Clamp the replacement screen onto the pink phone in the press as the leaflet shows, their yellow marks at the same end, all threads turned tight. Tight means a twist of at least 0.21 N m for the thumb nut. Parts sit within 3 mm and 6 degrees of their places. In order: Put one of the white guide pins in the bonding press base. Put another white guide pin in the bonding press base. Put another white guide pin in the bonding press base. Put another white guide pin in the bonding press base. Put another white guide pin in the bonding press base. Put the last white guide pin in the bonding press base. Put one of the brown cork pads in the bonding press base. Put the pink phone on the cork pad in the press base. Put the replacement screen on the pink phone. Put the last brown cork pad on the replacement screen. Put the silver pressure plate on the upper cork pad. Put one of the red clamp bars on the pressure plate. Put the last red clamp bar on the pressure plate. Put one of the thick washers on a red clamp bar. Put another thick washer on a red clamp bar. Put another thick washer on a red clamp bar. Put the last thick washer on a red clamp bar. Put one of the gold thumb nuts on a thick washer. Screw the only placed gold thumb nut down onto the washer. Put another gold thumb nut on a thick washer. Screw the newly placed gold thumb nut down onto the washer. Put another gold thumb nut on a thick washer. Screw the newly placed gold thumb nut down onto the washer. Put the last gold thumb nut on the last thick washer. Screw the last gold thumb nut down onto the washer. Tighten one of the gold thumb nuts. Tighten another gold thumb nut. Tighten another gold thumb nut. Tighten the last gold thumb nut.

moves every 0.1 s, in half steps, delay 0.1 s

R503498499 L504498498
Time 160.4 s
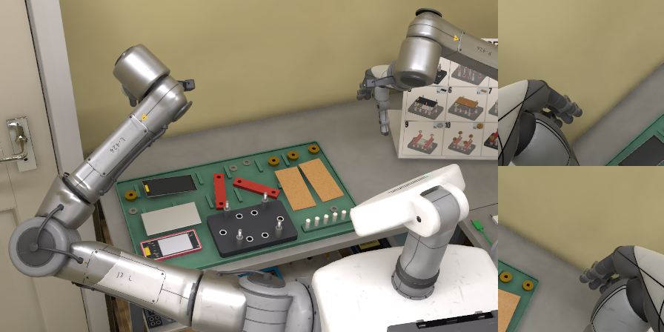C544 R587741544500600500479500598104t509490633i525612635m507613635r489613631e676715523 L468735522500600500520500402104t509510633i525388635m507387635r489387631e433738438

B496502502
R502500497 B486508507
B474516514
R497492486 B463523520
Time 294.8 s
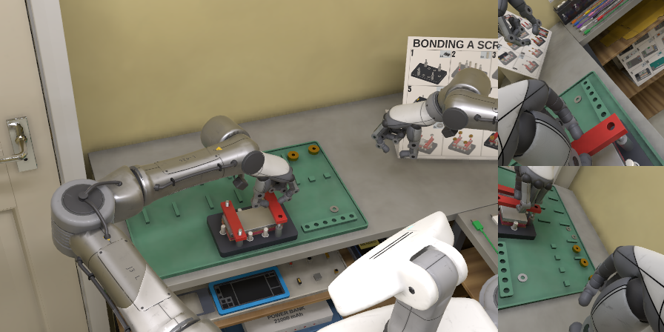C544 R601762534500600500410500543011t516531622i518570624m507547580r489543571e690697466 L534779508501600501406501465009t517466622i518431623m507451568r489454560e451718436

L498506496t500490497
L500506497t500490497
L498506499t500490497
L498510499t500490497
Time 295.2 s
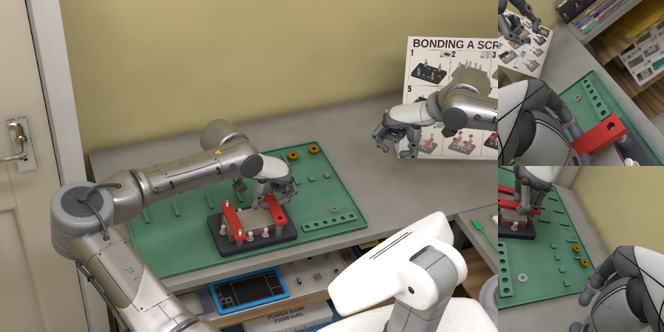C544 R601762534500600500410500543011t516531622i518570624m507547580r489543571e690697466 L534781508501600501406502465009t517466622i518431623m507451568r489454560e451719436

L500514497t500490497
L500516497t500490497
L500514497t500490497
L498510496t500490497
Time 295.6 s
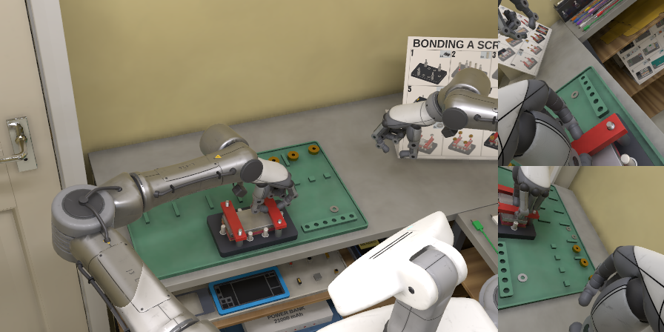C544 R601762534500600500410500543011t516531622i518570624m507547580r489543571e690697466 L534784508501600501406502465009t517466622i518431623m507451568r489454560e451721436

L498506496t500490497
Lt500490497
L500500497t500490497
Lt500490497
Lt500490497
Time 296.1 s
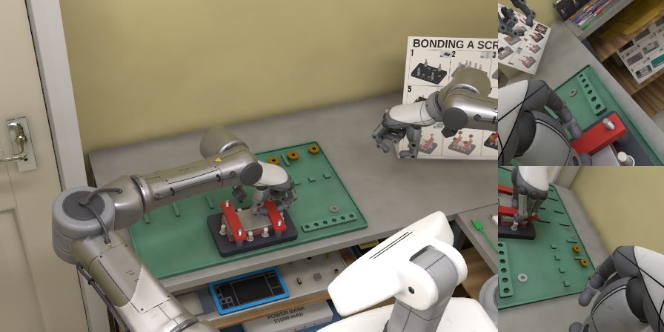C544 R601762534500600500410500543011t516531622i518570624m507547580r489543571e690697466 L535786508501600501406502465009t517466622i518431623m507451568r489454560e451722437

Lt500493498i501508497
L497498497500502500500t500498499i500503499
Lt500501500i500499500
L500498497
Li500499500
L500496497t500501500i500499500
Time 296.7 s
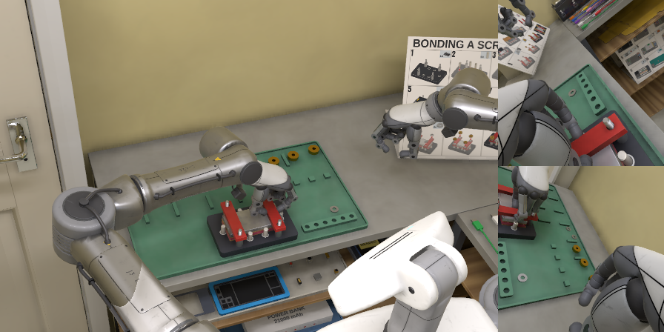C544 R601762534500600500410500543011t516531622i518570624m507547580r489543571e690697466 L534786508501600501406502466011t517468622i518429623m507451568r489454560e451722437

L500494497t500503500i500497500
L498480499t499506500i499495500m500501504r500501503
L496468505500498500500t500500501i500502500m500502512r500503511
L488460521500484500500t500497500
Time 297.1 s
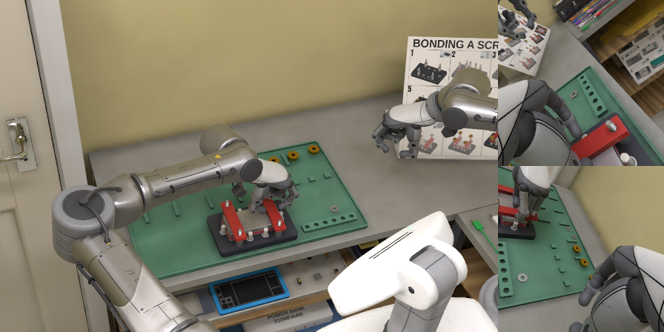C544 R601762534500600500410500543011t516531622i518570624m507547580r489543571e690697466 L534782508501600501406502465016t516472622i518426624m507453573r489456564e451720437

L480462538500468500500t501492498i501507498m500500505r500501505e507470504
L472476552500452500500t500499500i500501500m500499502r500500502e507468501
L471490561501442498500
L471496564501438498500
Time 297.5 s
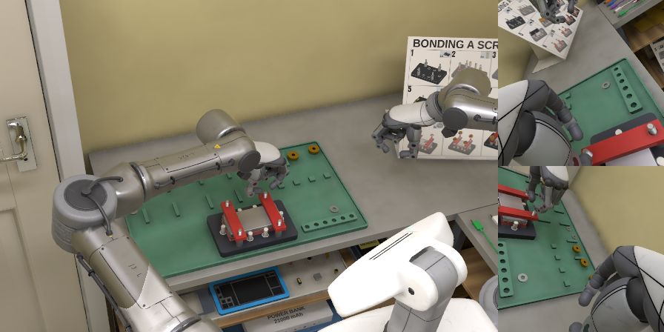C544 R601762533500600500410500543011t516531622i518570624m507547580r489543571e690698466 L529777520501600500423501437010t517468622i518430623m507453580r489457571e452714437

L468498564502436501500
L468498564502436501500
L470500566503436500500
L471500564504436501500
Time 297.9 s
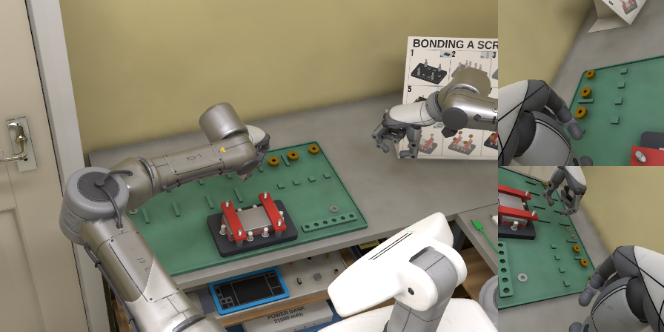C544 R601762534500600500410500543011t516531622i518570624m507547580r489543571e690697466 L523777532501600500455501411011t517468622i518430624m507453580r489457571e455713439

L468500564503436503500
L469506563502436501500e553514536
L472516560502440501500e559516535
L478534546503456503500
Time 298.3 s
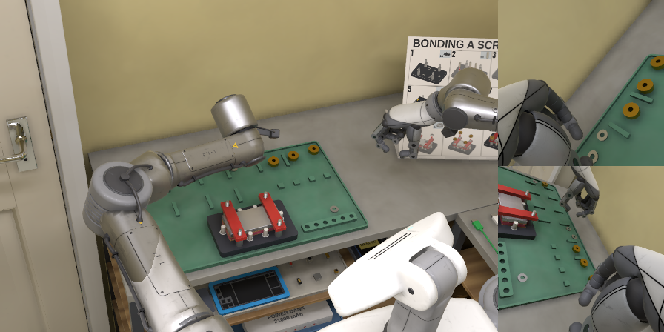C544 R601762534500600500410500543011t516531622i518570624m507547580r489543571e690697466 L516779548501600501506501400011t517468622i518430624m507453580r489457571e467716447

L484550529503474503500
L491550511
L496540499
L498522496
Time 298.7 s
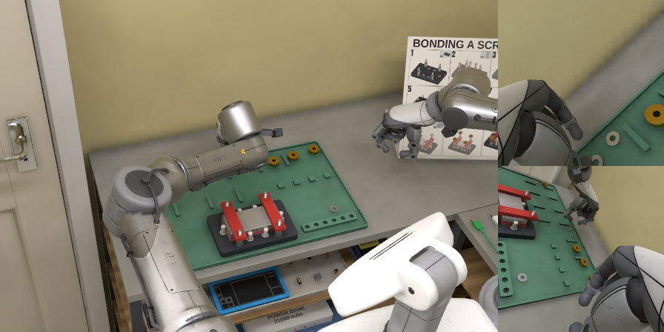C544 R601762534500600500410500543011t516531622i518570624m507547580r489543571e690698466 L514788553500600502517502402011t517468622i518430624m507453580r489457571e471722450

hold
hold
hold
L499512494
L499528492
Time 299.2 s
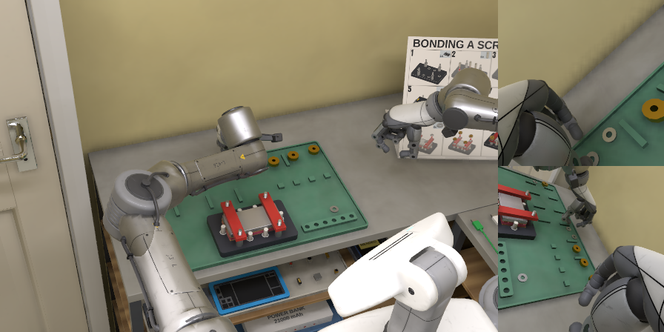C544 R601762534500600500410500543011t516531622i518570624m507547580r489543571e690698466 L514790553499600502517502401011t517468622i518430624m507453580r489457571e471725450

L499530494
L500524497t500498500i500502500
L500512497t501495500i500505500
Lt501495500
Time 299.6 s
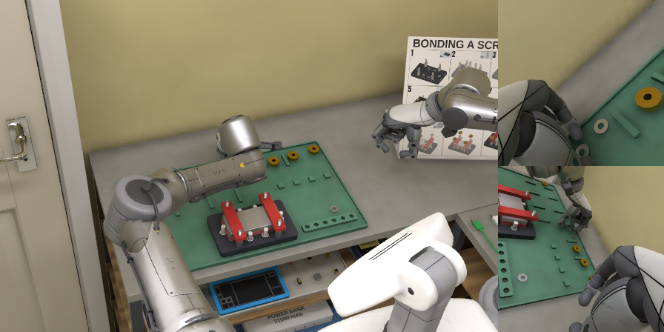C544 R601762534500600500410500543011t516531622i518570624m507547580r489543571e690698466 L514796552499600502517502401010t517468622i518431624m507453580r489457571e471728450

L498500496498502499500t501495500i501505500
Lt501495500i501505500
Lt501495500
Lt500498499i500502499
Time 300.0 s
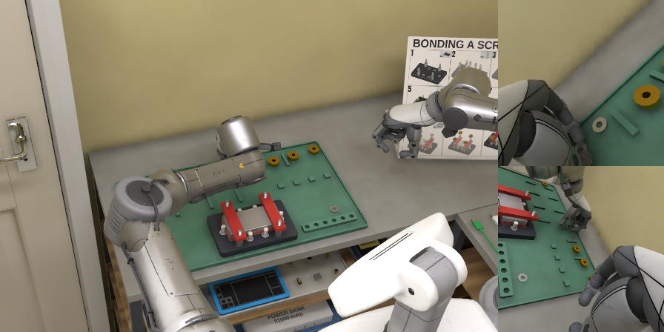C544 R601762534500600500410500543011t516531622i518570624m507547580r489543571e690698466 L514796552500600502516502401003t517463623i519434624m507453580r489457571e471728450

Lt500495498i500504498m500500498r500499498
Lm500500496r500500497
Li501505498r500500497
Lm500500497r500500497
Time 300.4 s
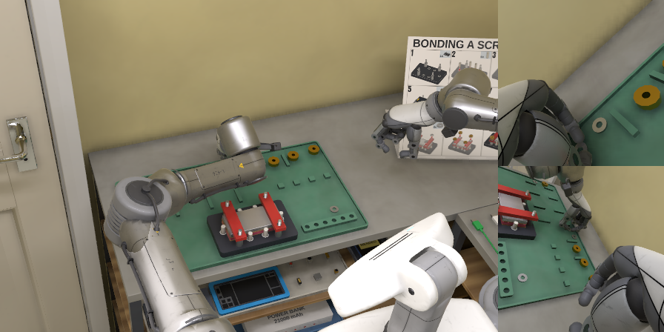C544 R601762534500600500410500543011t516531622i518570624m507547580r489543571e690698466 L514796552500600502516502401003t517462623i518434624m507453577r489456569e471728450

Lm500500497r500500497
L498498496
L498486496m500500497r500499498e505492504
L498470499e503480503
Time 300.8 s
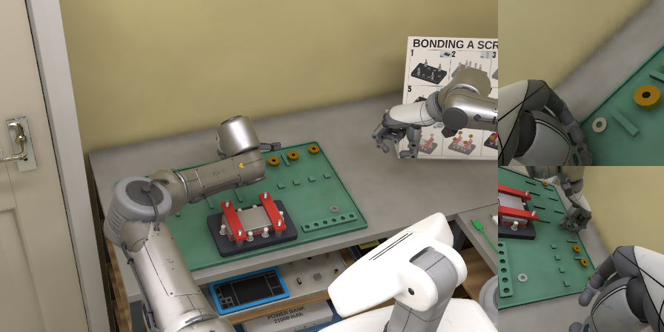C544 R601762534500600500410500543011t516531622i518570624m507547580r489543571e690697466 L514796552500600501516501401003t517462623i519434624m507453574r489456566e471728450

L498448499e503468500
L499434492
L497426469
L493432442
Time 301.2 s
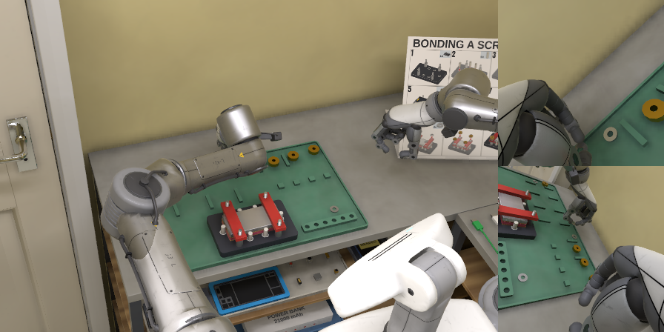C544 R601762534500600500410500543011t516531622i518570624m507547580r489543571e690698466 L514784551500600502516502401003t517462623i519434624m507453572r489455565e468719448

L491458410500498500500
L490484389e431476451
L489498385e435480450
L491500391
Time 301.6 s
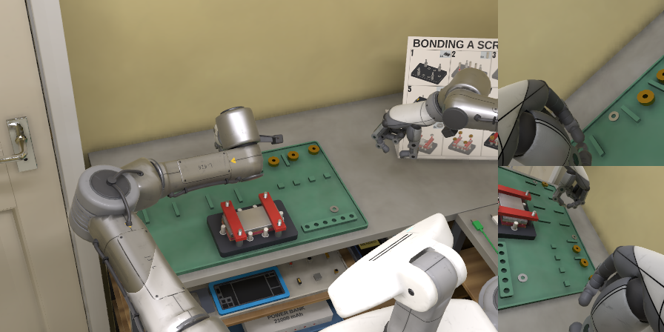C544 R601761533500600500410500543011t516531622i518570624m507547580r489543571e690698466 L512777534499600503517503402003t517462623i519434624m507453572r489455565e457714440

L492502406
L494504422
L496506445
L496508463
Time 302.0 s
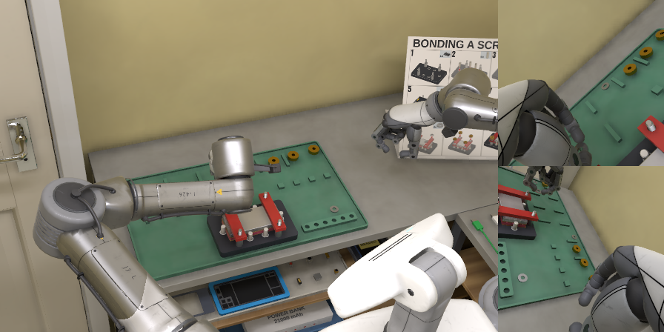C544 R601762533500600500410500543011t516531622i518570624m507547580r489543571e690698466 L511777513499600503517503402003t517462623i519434624m507453572r489455565e445712430

L498506480
L499502492
hold
hold
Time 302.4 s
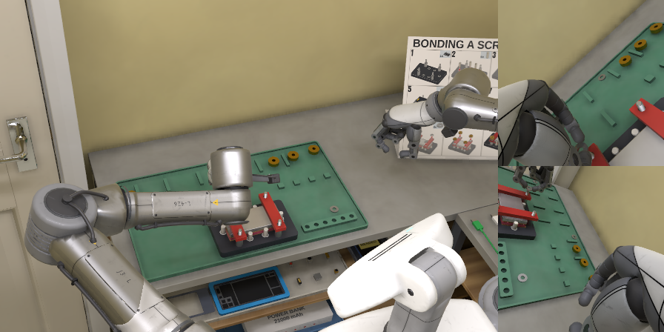C544 R601762534500600500410500543011t516531622i518570624m507547580r489543571e690698466 L510778510500600502517502401003t517462623i519434624m507453572r489455565e444713429

L501502496
L503504497500498500500
L503506497
L501506498
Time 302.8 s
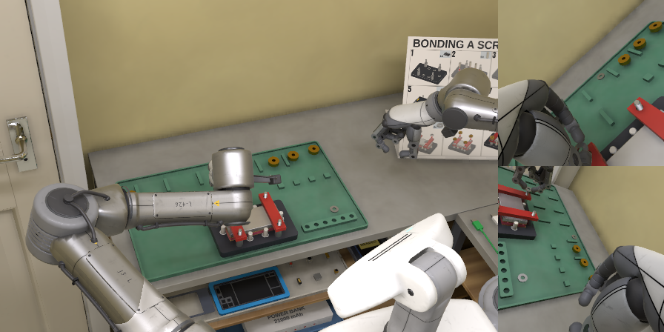C544 R601762534500600500410500543011t516531622i518570624m507547580r489543571e690698466 L511779510499600502518502402003t517462623i519434624m507453572r489455565e445713430

L500504497
L497504497
L497506497
L500508497
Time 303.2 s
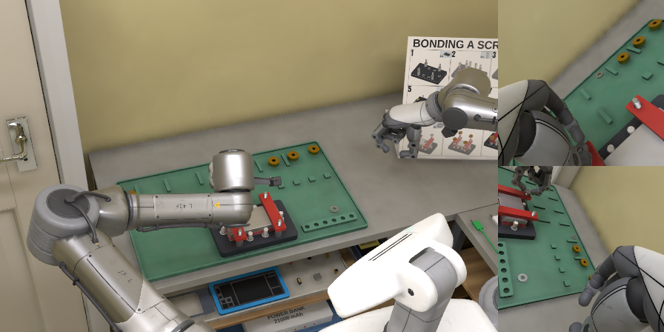C544 R601762534500600500410500543011t516531622i518570624m507547580r489543571e690698466 L511781510500600502518502402003t517462623i519434624m507453572r489455565e445714430

L500508497e500504503
L500508497e500504503
Le503502503
hold
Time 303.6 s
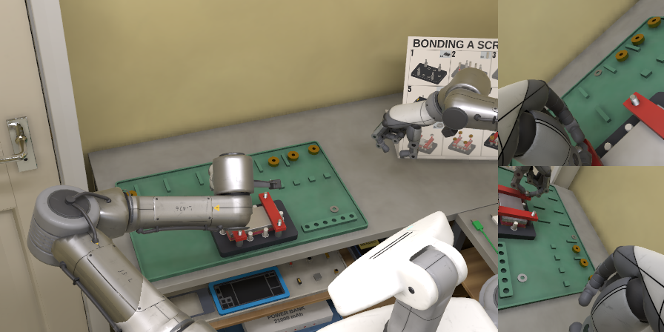C544 R601762534500600500410500543011t516531622i518570624m507547580r489543571e690697466 L511783510500600502518502402003t517462623i519434624m507453572r489455565e445715430

hold
hold
L498498499500502500500t500496499i500504499r500500499
Lt500499500i500501500
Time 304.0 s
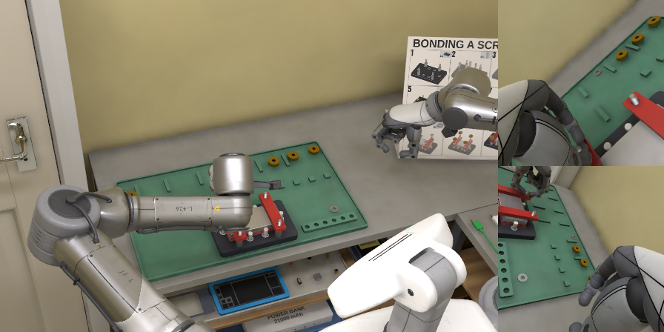C544 R601762534500600500410500543011t516531622i518570624m507547580r489543571e690698466 L511783510500600502517502402003t517462623i518434624m507453572r489455564e445715430

L498498496501502498500t500501500i500499500r500500501
Lr500500501
Lt500502500i500498500
Lt499505500i499496500m500500504r500501503
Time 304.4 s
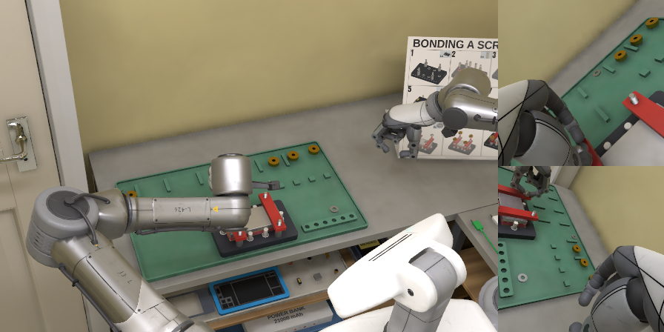C544 R601762533500600500410500543011t516531622i518570624m507547580r489543571e690698466 L511783509500600502516502401004t517463623i518433624m507453572r489455565e444715429

L498496499t499505500m500500506r500501505
L500494500m500500506r500501505
L500484503t500502499m499500504
L503474513500502500500
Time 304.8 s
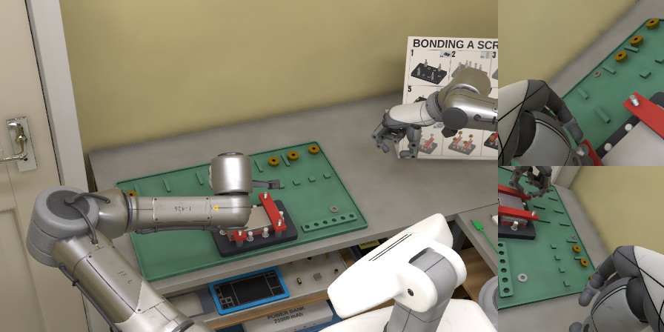C544 R601762534500600500410500543011t516531622i518570624m507547580r489543571e690698466 L511781510500600502516502401011t517468623i518429624m507453579r489457570e445714430

L506472533500510500500r500500501
L513480557500518500500m500500501
L519488581500526500500e538498536
L521494597502532501500e550500543
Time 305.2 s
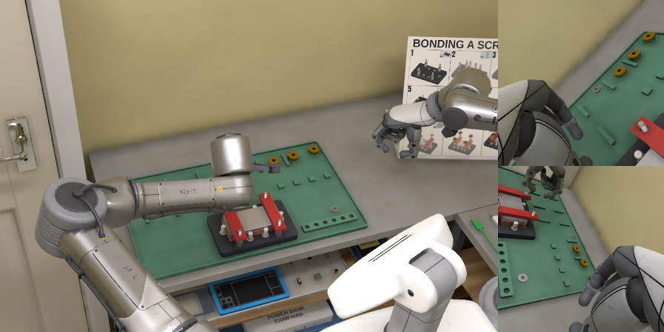C544 R601762534500600500410500543011t516531622i518570624m507547580r489543571e690697466 L514777522500600501504501400011t517469622i518429624m507453580r489457571e450712435

L523498607503536500500
L524500610503538500500
L524500610504536498500
L521510600504532498500
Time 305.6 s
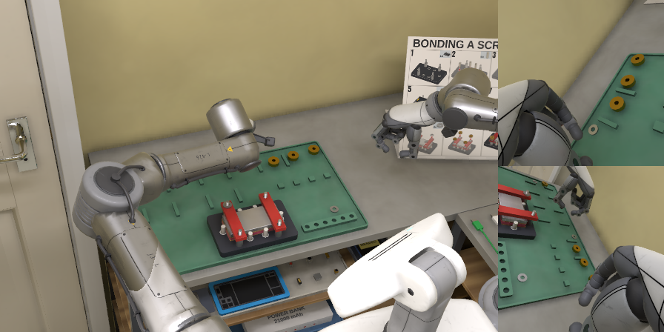C544 R601762534500600500410500543011t516531622i518570624m507547580r489543571e690698466 L519778546501600501477501403011t517469622i518429624m507453580r489457571e465715446

L514534568503522500500
L508552538503512500500e549542525
L501550514e527538514
L498538499e511530506
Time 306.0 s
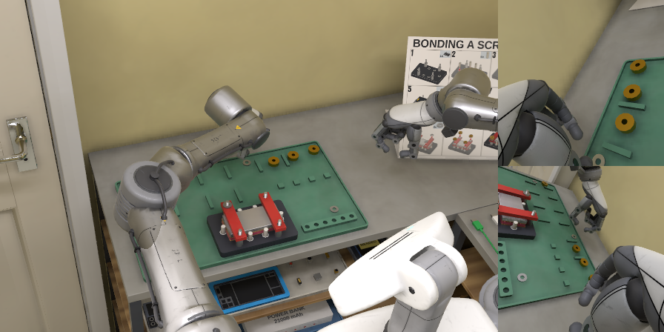C544 R601762534500600500410500543011t516531622i518570624m507547580r489543571e690697466 L521786557501600501466501406011t517469622i518429624m507453580r489457571e475721452

L498520496
hold
hold
hold
